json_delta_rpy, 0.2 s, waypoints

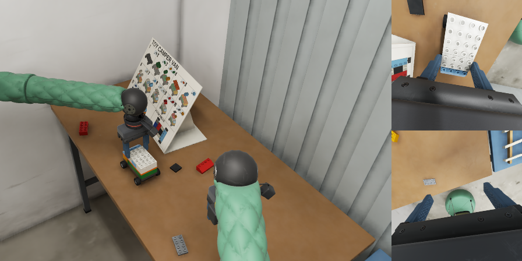R 732 -105 255, 0 0 -100, 0 -100 0, 110. L 701 408 90, 0 0 -100, -98 -17 1, 63. Base. Camera 407 -499 993, 38 66 -65, 89 -46 5

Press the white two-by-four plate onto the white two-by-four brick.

{"right": {"position": {"x": 0.0, "y": 0.1, "z": -0.2}}, "left": {"position": {"x": 0.3, "y": 0.0, "z": -1.0}, "grip": 0.71}}
